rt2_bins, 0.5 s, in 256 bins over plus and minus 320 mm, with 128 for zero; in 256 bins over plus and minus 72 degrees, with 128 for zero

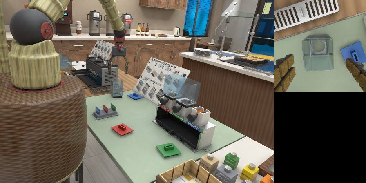R 678 329 944, -1 -1 -100, 91 -42 0, 102. Base. Camera -195 -728 1337, 67 65 -36, 72 -69 8

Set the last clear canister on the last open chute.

0 128 129 122 128 128 128 57 128 128 128
